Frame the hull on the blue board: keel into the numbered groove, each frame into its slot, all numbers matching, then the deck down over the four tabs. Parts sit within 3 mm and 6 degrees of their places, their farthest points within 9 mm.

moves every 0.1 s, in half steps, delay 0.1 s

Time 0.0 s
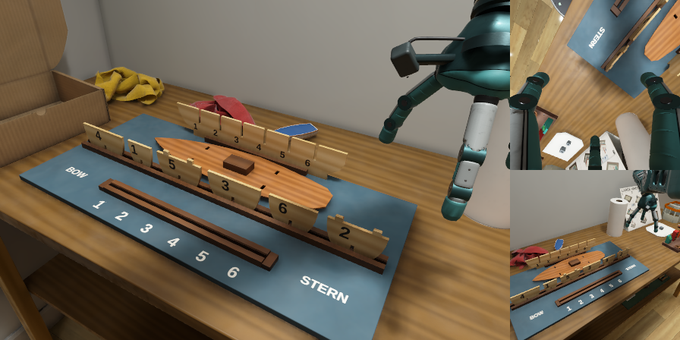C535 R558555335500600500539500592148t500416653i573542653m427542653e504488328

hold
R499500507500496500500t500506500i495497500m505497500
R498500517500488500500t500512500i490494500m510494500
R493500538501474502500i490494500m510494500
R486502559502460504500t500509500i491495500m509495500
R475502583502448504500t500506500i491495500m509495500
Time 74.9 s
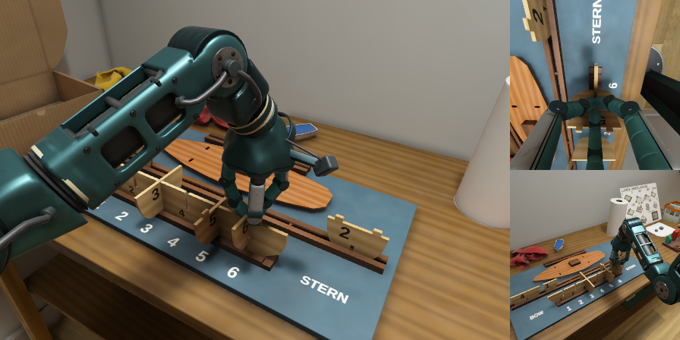C535 R502588348496600502414498449001t500493650i506503650m489506652e444547294

Rt500490502i509505502m496502500
R500500500t500489503i510506503m496502501
Rt500494502
R502498499t500499500i502501500m497502501
R500486500i499500500
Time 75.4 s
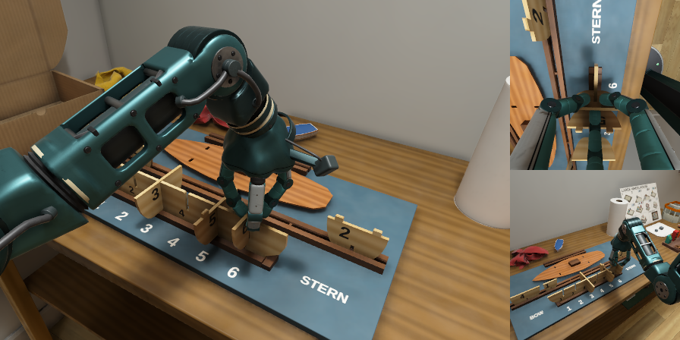C535 R502588348496600502414498449018t500481653i516509653m486508652e444547294

R500474500t500504500i497498500m501499501
R496476502498502496500t500505500i496497500m504498500
R495484503496504493500t500505500i495497500m505497500
R495492503497504495500t500506500i495497500m506497500
R498498501t500505500i495497500m505497500
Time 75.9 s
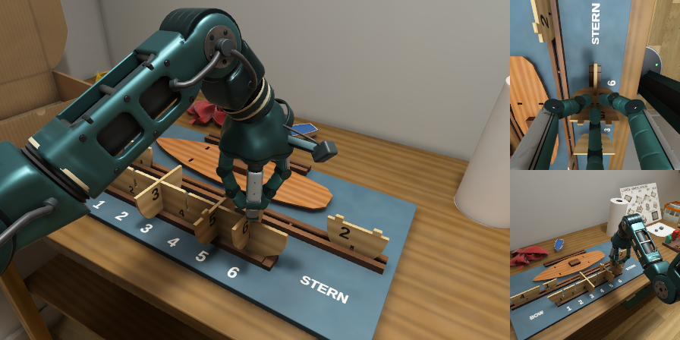C535 R502583349499600500413499451012t500486653i512507653m487507653e444547294

R500508500t500505500i495497500m505497500
R502516499t500505500i495497500m506497500
R500520500t500502499i497498498m503498498
R499524498t500505498i494497497m506496497
R499526498t500506497m507496496
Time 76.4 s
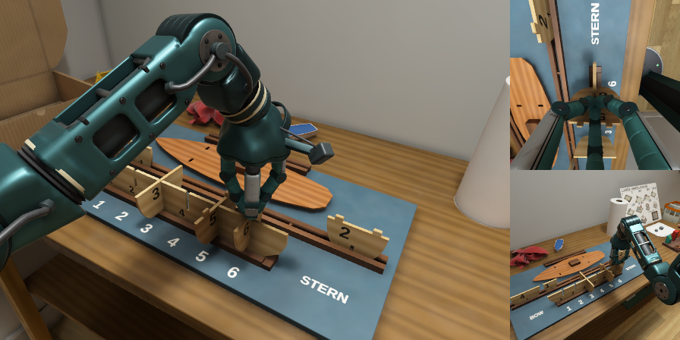C535 R501585349500600500412500452000t500492653i507504653m493504654e443547294

R500522500i494497497
R498516501t500505498
hold
hold
hold
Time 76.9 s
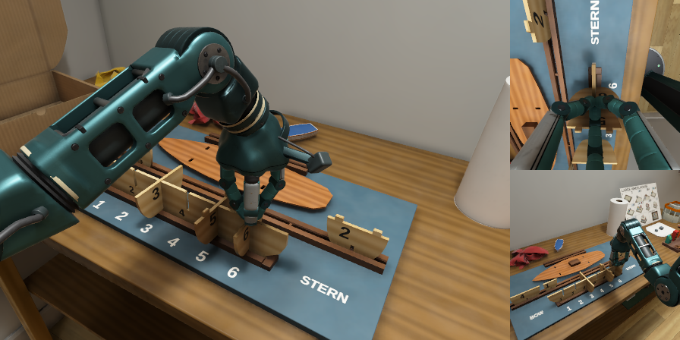C535 R501588348500600501413501452000t500492653i506504652m494504653e443547293

R500506500i495497498m505497497
R499496498500500500500
R500492500
R500490500t500504498
R500490500t500501498i498499498m503499498
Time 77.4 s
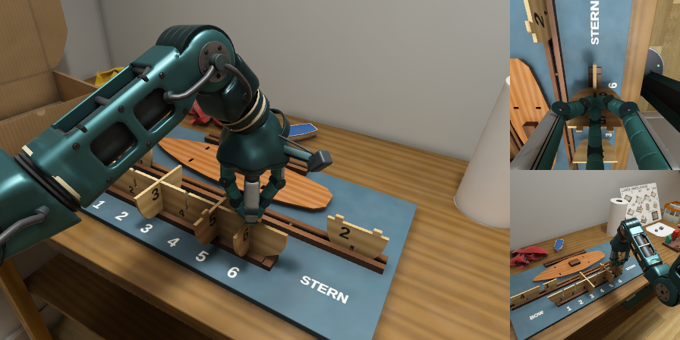C535 R502587348500600500413500452000t500492653i507504653m493504653e442547293

R502492499500502500500t500500499i500500499m500500499
R509488500500508500500t500493500i507504500m494504500
R521486501500516500500t500490500i509505500m491505500
R540492500500534500500
R561498501500552500500
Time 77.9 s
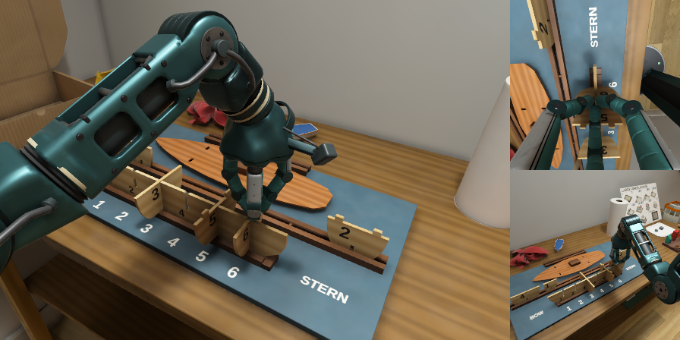C535 R504584348500600501410501457010t500487653i511507652m489506653e444547295

R573500499500562500500m498501500
R578500499500566500500
R580500500500566500500
R580498500500566500500
R579498501498568501500
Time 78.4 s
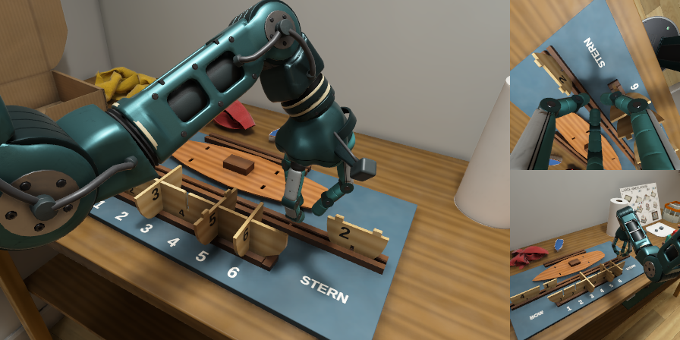C535 R523584348500600501401500513020t500482652i516509652m484509653e458541307

R576500500498568501500
R563504500499564498500
R542510499499560498500
R520514499499556498500
R504514500500550500500
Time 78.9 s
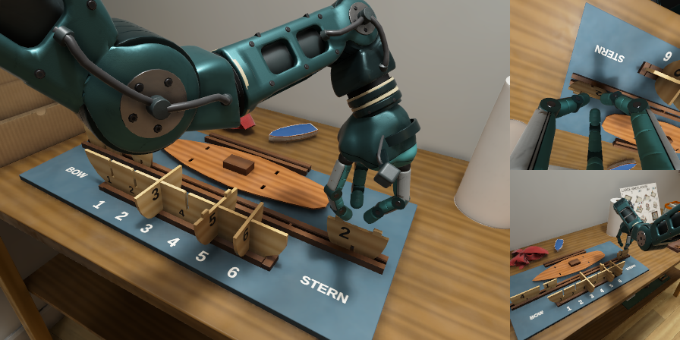C535 R541585348499600500427500568020t500482652i516509652m484509653e477527319

R498512501500538500500
R500508500500526500500
R500506500500512500500
hold
R500500500500500500500
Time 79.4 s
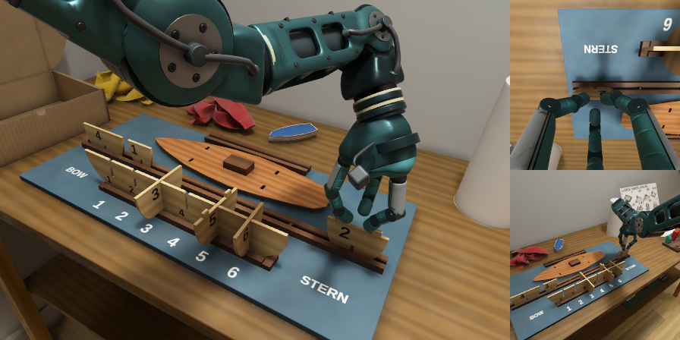C535 R542588348500600500451500587020t500482652i516509652m484509653e482520323

hold
R498500501
R498508501
R500514500
R501522502
R500528500
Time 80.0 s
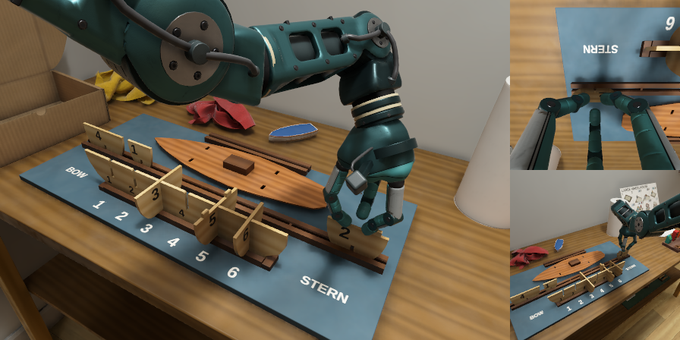C535 R542590348500600500451500587020t500482652i516509652m484509653e483520323

R500524500
R500518500t500503500i498499500m503498500
Rt500505500i496497500m505497500
Rt500505500
Rt500505500i495497500m505497500
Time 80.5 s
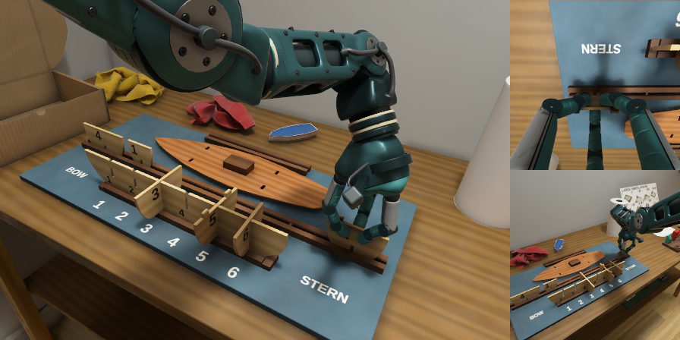C535 R542595348500600500451500587014t500485652i514508653m487507653e484518324

Rt500505500i495497500m505497500
Rt500501500i495497500m501500500
Ri494497500
Rt500499499i494496499
Rt500506498i493496496m509495496
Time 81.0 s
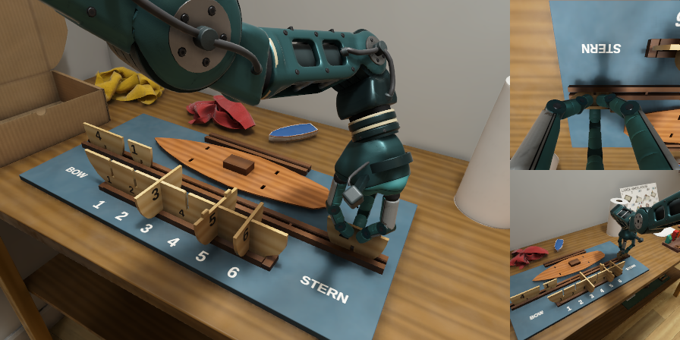C535 R542594348500600500451500587008t500487653i509505654m488507654e484518324

Rt500515492i483490487m520488487
Rt500522487i474485477m530483477
Rt500522486i472484475m532481474
R500498500t500520487i473484477
R499488498
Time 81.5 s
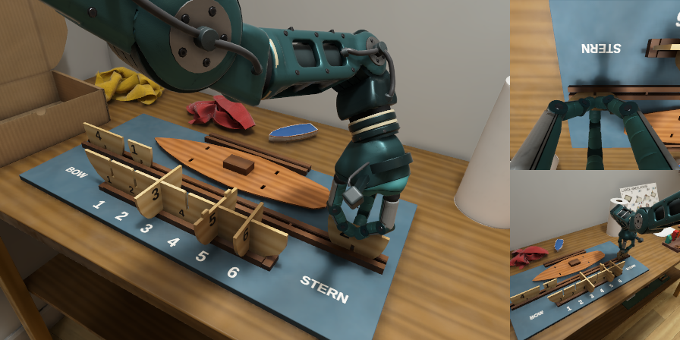C535 R542595349500600500451500587001t500493650i506503651m489506653e484518324

R499472498500498500500
R502452499500490500500
R502438499500480500500
R500434500500462500500
R496440500500448500500
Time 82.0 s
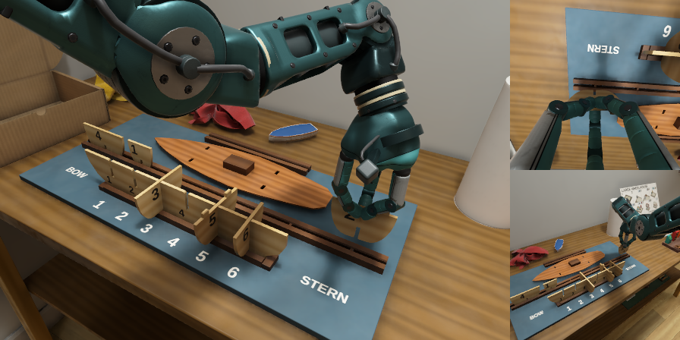C535 R542583348500600500442500581001t500493650i506503651m489506653e481522322

R479456506500450500500
R454470516500458500500
R427480525500462500500
R410486529500462500500
R402490533501464502500
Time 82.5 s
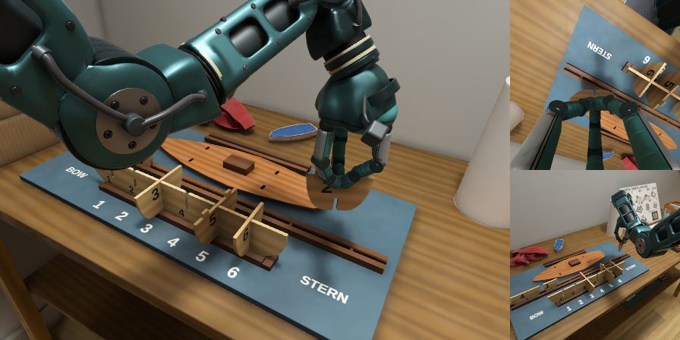C535 R530573352500600500413500550001t500493650i506503651m489506653e470532317

R402490533501464502500
R402494533501464502500
R402498533501464502500
R402500533501462502500
R402500533501462502500
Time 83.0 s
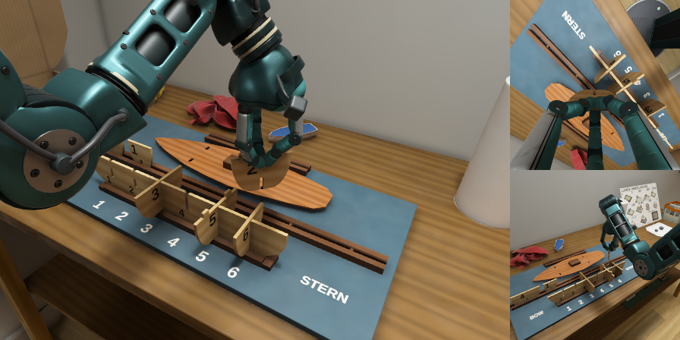C535 R503571361500600501401500517001t500493650i506503651m489506653e454540314

R403502534501464502500
R403502534501464502500
R402502533501464502500
R402500533501464502500
R402500533501462502500
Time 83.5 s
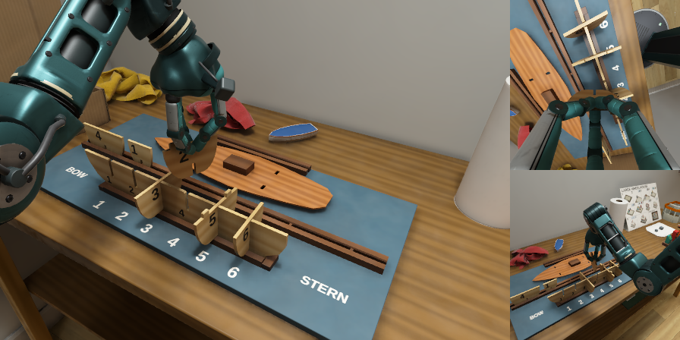C535 R475572371499600501402499481001t500493650i506503651m489506653e442543310

R402500533503464501500
R411504528503468501500
R427506525501472502500
R456514515501482502500
R483522506
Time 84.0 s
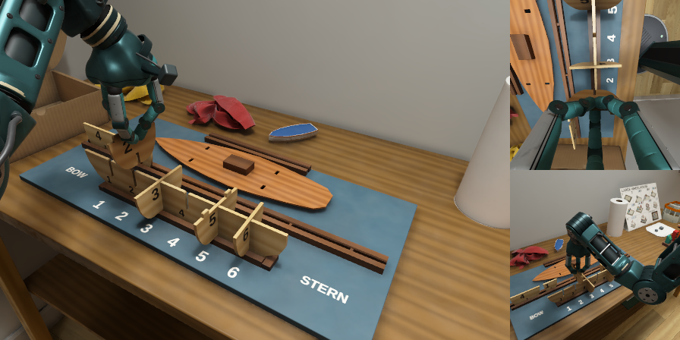C535 R452573378499600501412500453001t500493650i506503651m489506653e435544310

R498516501501498502500
R500504500
hold
R500500500
hold
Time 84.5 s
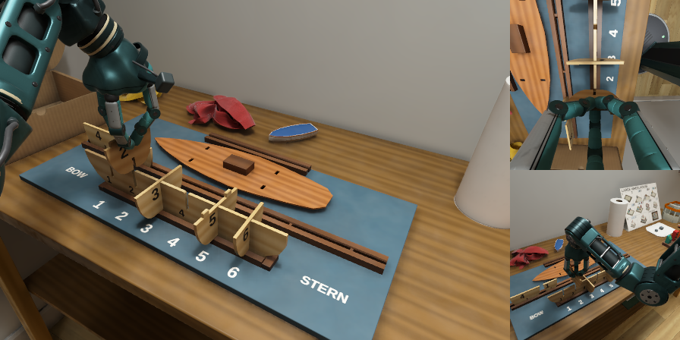C535 R451575379498600502413499451001t500493650i506503651m489506653e434544309

R502504499501500502500
R501508497502498504500
R501514497
R499518498
R500520500
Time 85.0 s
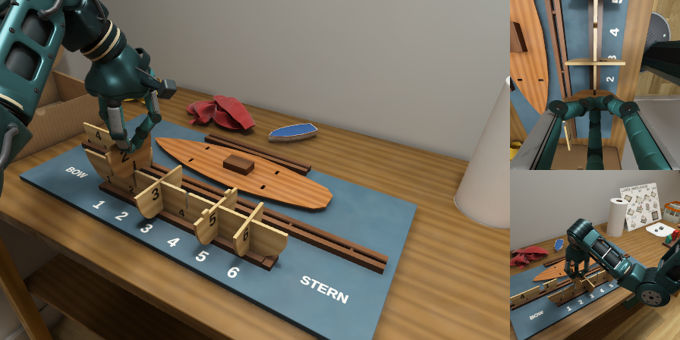C535 R451578378496600503413498450001t500493650i506503651m489506653e434545307

R500524500
R500528500
R500528500
R500526500
R500526500
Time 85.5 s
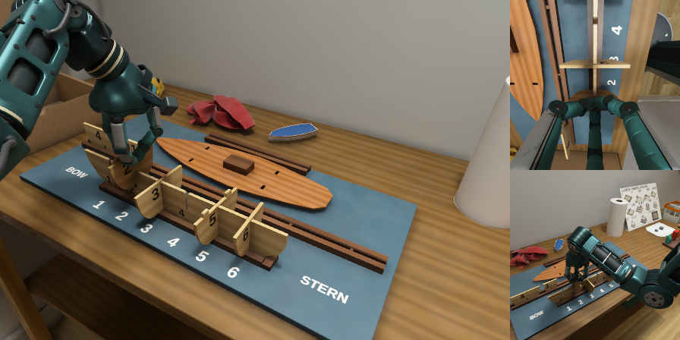C535 R451584378496600503413498450001t500493650i506503651m489506653e434545305

R500524500
R500520500
R500512500
hold
hold
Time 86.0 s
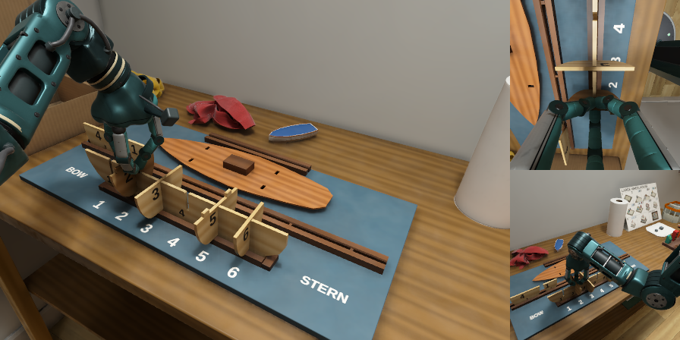C535 R451588378496600503413499450001t500493650i506503651m489506652e434545304

hold
R500506500t500517489i476486480m529483479
R500502500t500508495i487492490m518490489
R500500500t500495501i503502499m502499498
Rt500490502i509505501m496502500
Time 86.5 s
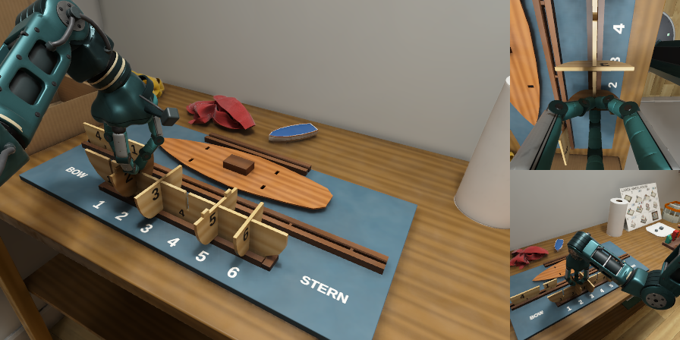C535 R451588378496600503413498450002t500493650i506504651m489506653e434546304

Rt500490502i509505501
R500500500t500490502i509505502m496502500
Rt500497501i504502501
Rt500501500i501500500m497502500
R500492500t500502500i499499500m499500500
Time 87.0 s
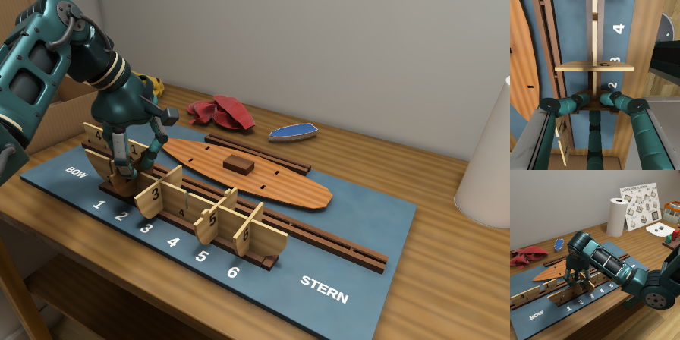C535 R451588378496600503413498450020t500481653i516509653m485509652e434546304

R500486500
R499480503499502498500m501499500
R497478504496502497500t500503500i498499500m502499500
R497484504496502496500t500505500i496497500m504498500
R497492504497502495500t500505500
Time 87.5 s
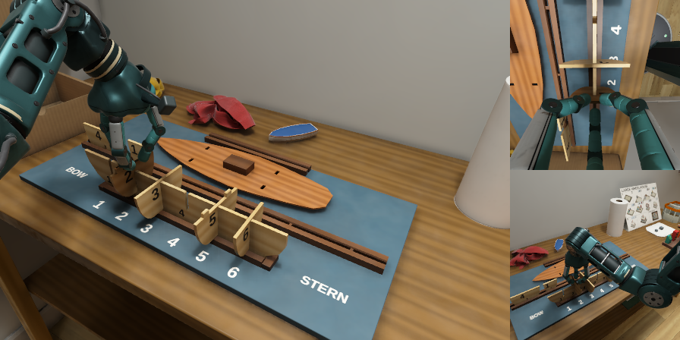C535 R451583379498600501413499451016t500484653i514508653m485508652e434545306

R498498501498502496500t500505500i495497500m504498500
Rt500505500i495497500m504498500
R500508500t500505500i495497500m504498500
R500514500t500505500i495497500m504498500
R500520500t500504500i495497500m504498500
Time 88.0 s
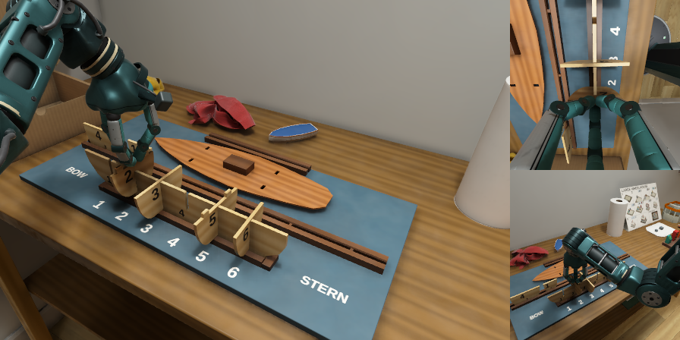C535 R450584379500600500412500452002t500492653i508504653m491505652e433545307

R500526500m504498500
R500526500i497498498m502499499
R502522499t500507496i492495495m506496496
R500520500t500511495i488493493m510494494
R499518498t500512494i486492492m513493493
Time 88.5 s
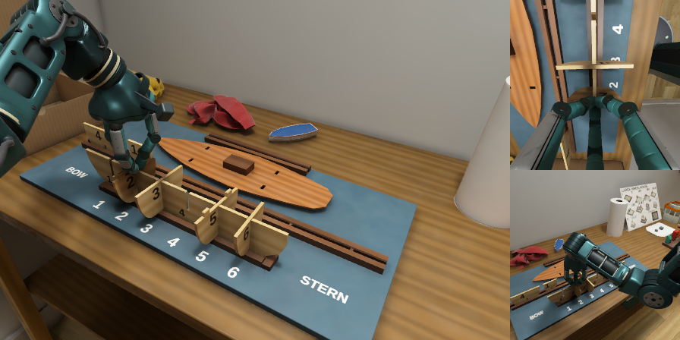C535 R451587379500600501412501452000t500493653i506504653m492504653e433545307

Rm512493493
R500518500
R500516500
R499506498
R500498500500500500500
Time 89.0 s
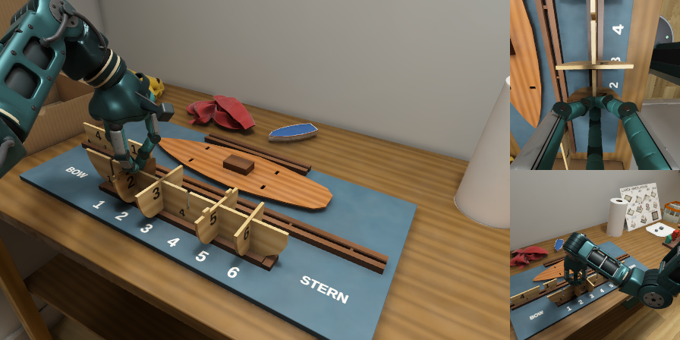C535 R451587379500600501412501452000t500493653i506503653m493504652e433545307

R501492502
R501490502
R500490500t500507496i491495494m507496495
R499490498t500502498i496498497m503498498
R499486503501504502500t500493499i505503499m495503500
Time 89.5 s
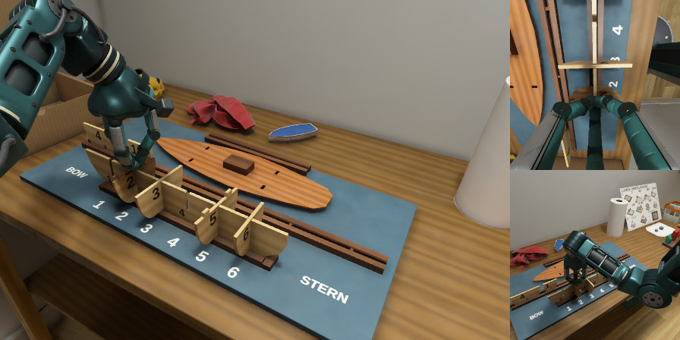C535 R451586379501600501412501452000t500493653i506504653m493504652e433545306

R498482510502512504500t500489499i510506499m491505500
R497486521503526505500i509505500
R494494534504540509500
R492498542504552513500
R491500545504556516500
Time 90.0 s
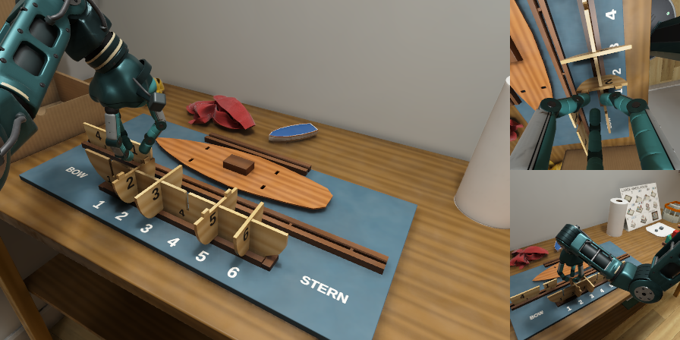C535 R449582385495600504403496474019t500482652i515509652m485509652e434543313

R492500546502558517500
R492500546500558518500
R492500546500556518500
R492500546498556519500
R489500546496556520500
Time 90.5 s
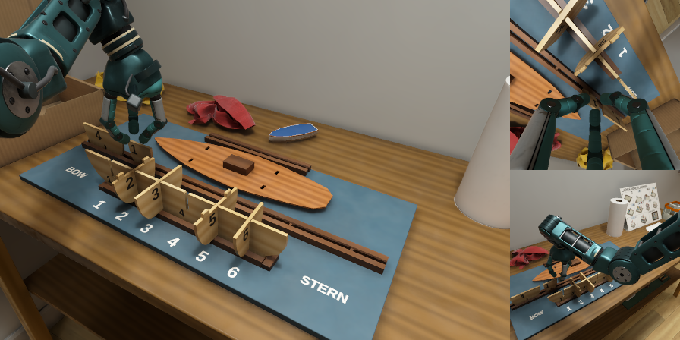C535 R447583398483598511406480528020t500482652i516509653m484509652e436534330

R490500543495556521500
R495508531493554517500
R498516519491552513500
R500522509489548510500
R499524503488544508500
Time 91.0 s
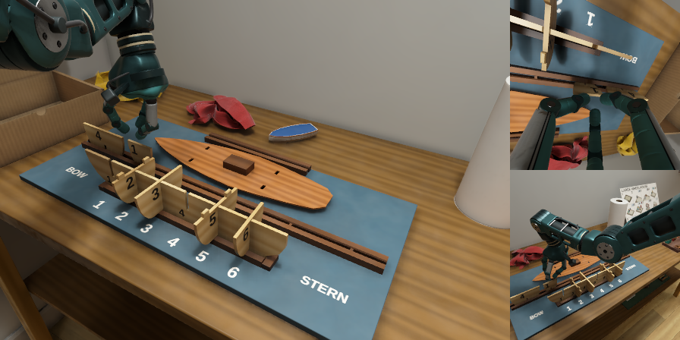C535 R444585407474595516436471572020t500482652i516509653m484509652e440523344

R500520500492532506500
R500512500495520503500
R500506500496510502500
R500500500
hold
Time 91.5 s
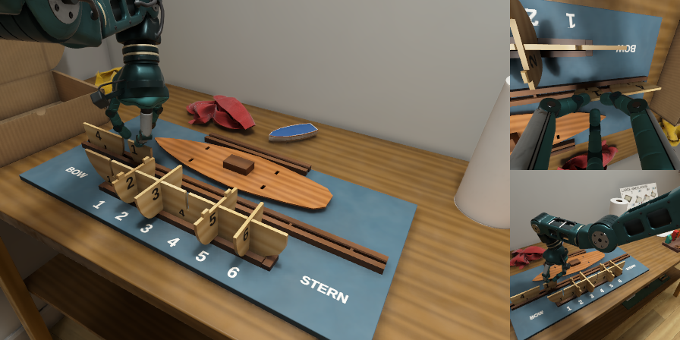C535 R444589407474595515455474585020t500482652i516509653m484509652e442517349

hold
R501512497502500499500
R501524497
R500528500
R501524502t500502500i497499500m502499500
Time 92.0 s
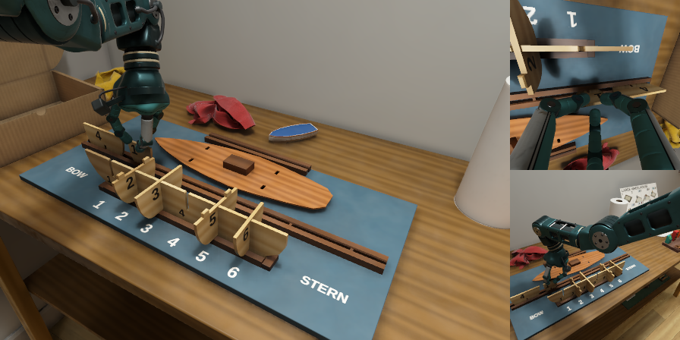C535 R445592406474595516455474585020t500482652i516509653m484509652e442517348

R500516500t500505500i496497500m504498500
hold
Rt500505500i495497500m504497500
Rt500505500i495497500m504497500
Ri495497500m505497500
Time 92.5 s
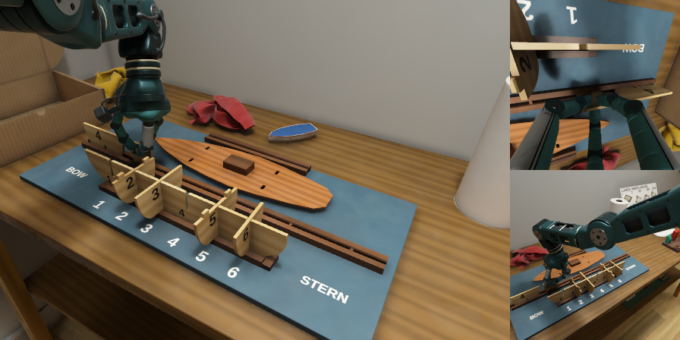C535 R445595407474595516455473585010t500487652i511506653m488507653e442515350

Rt500499500i494497499m500500499
Rt500501500m503499499
Rt500510495i487493492m514492492
Rt500519489i478487482m525486483
R500498500t500524484i471483474m532482475
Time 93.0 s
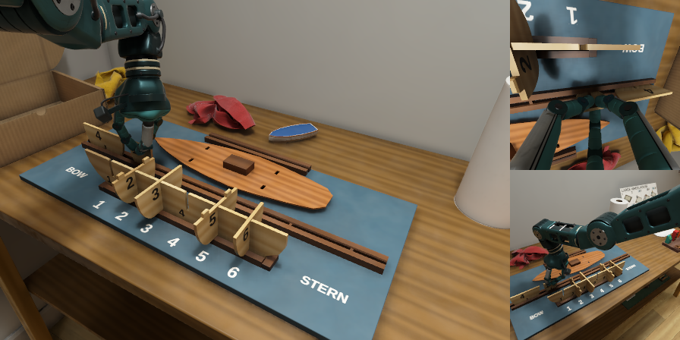C535 R444595407474595516455474585004t500491652i507504653m489507653e442515350

R500486500t500521486i472484476
R499474498500498500500
R499460498500490500500
R502450499499480498500i473485477
R503456501498464496500
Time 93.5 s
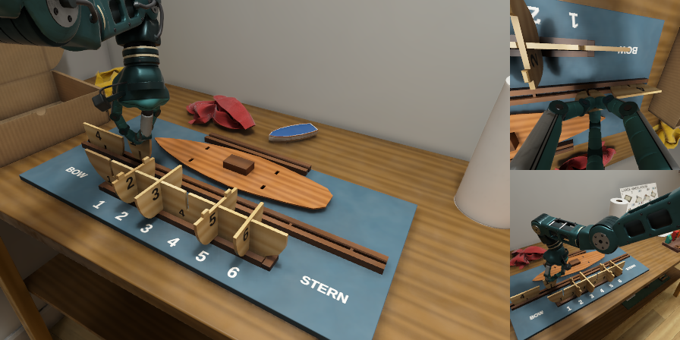C535 R444588407474595515450474583001t500493650i506503651m489506652e442518348

R502470504498450496500
R502476504498444496500
R501478502498444496500
R502476504500444500500
R503476501499444503500
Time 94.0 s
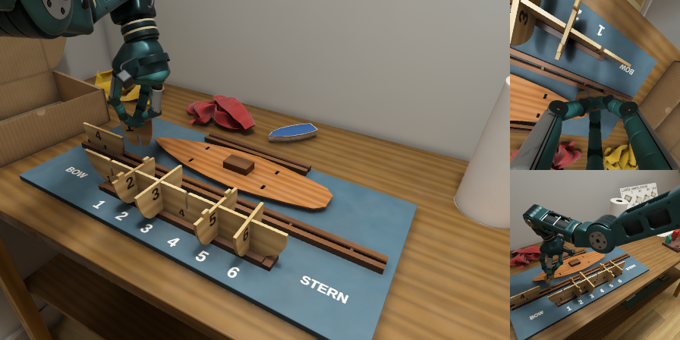C535 R445580407473596500417477551001t500493650i506503651m489506652e440516350

R502476499499444503500
R499476494499444503500
R491476473501444502500
R483478453503444501500
R479486439503444501500
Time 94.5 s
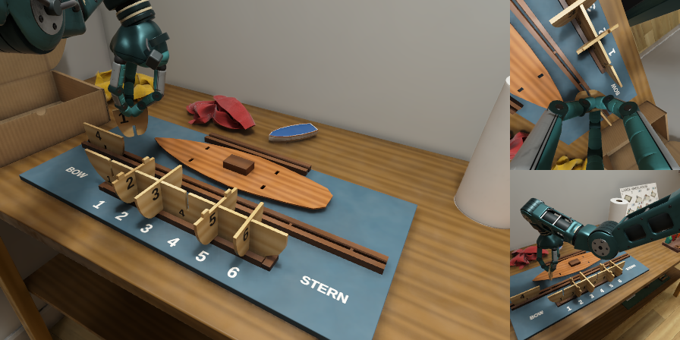C535 R444573403475596486403475501001t500493650i506503651m489506652e438519347

R477494436501444502500
R479502439499446503500
R482508451499454503500
R489516470498472501500
R496522487498488501500
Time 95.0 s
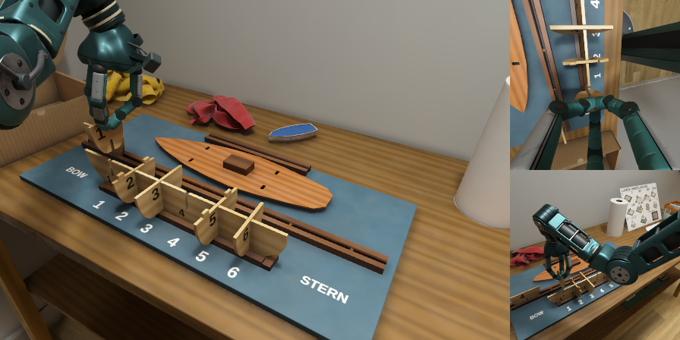C535 R439573387483596477414474457001t500493650i506503651m489506652e434533331

R498516496
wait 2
R500500500
hold
R500504500499500503500
R500508500500500504500
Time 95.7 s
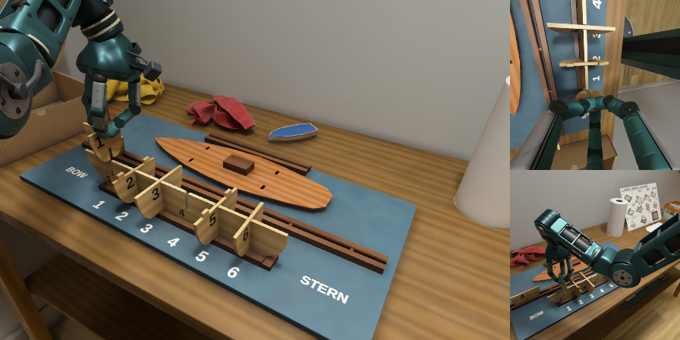C535 R439576386483595476415473454001t500493650i506503651m489506652e433535329

R500512500500500504500
R502516499
R502520499
R500524500
R500526500
